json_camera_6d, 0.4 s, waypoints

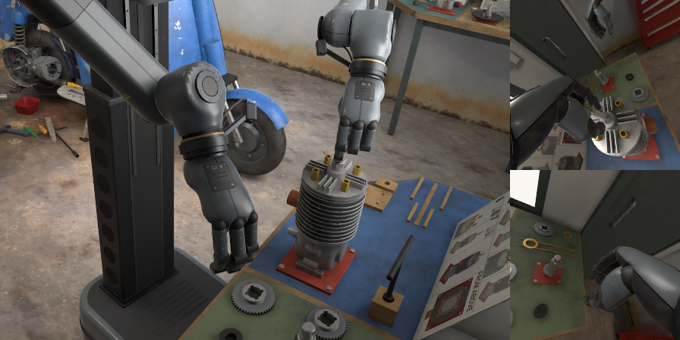R -36 110 724, -9 83 56, 48 53 -70, 28, tips 17 24 124, 26 69 125, 6 69 125, -15 69 121. L 162 -34 948, -9 82 57, 15 -55 82, 11, tips 17 -27 123, 25 -66 125, 6 -44 75, -13 -40 66. Base. Camera 755, 9 -83 -55
{"right": {"position": [-0.036, 0.110, 0.724], "rotation": [0.875, -0.199, 0.442, 0.476, 0.529, -0.703], "gripper": 0.028, "thumb": [0.017, 0.024, 0.124], "index": [0.026, 0.069, 0.125], "middle": [0.006, 0.069, 0.125], "ring": [-0.015, 0.069, 0.121]}, "left": {"position": [0.162, -0.034, 0.948], "rotation": [-0.985, -0.156, 0.072, 0.147, -0.553, 0.820], "gripper": 0.011, "thumb": [0.017, -0.027, 0.123], "index": [0.025, -0.066, 0.125], "middle": [0.006, -0.044, 0.075], "ring": [-0.013, -0.040, 0.066]}, "base": [0.000, 0.000, 0.000]}

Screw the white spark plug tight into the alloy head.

{"right": {"position": [-0.036, 0.111, 0.724], "rotation": [0.874, -0.199, 0.443, 0.476, 0.529, -0.703], "gripper": 0.028, "thumb": [0.017, 0.024, 0.124], "index": [0.025, 0.069, 0.124], "middle": [0.006, 0.069, 0.125], "ring": [-0.015, 0.069, 0.121]}, "left": {"position": [0.162, -0.036, 0.949], "rotation": [-0.692, 0.350, -0.631, -0.716, -0.441, 0.541], "gripper": 0.010, "thumb": [0.017, -0.029, 0.123], "index": [0.025, -0.064, 0.125], "middle": [0.006, -0.044, 0.074], "ring": [-0.013, -0.040, 0.066]}, "base": [0.000, 0.000, 0.000]}
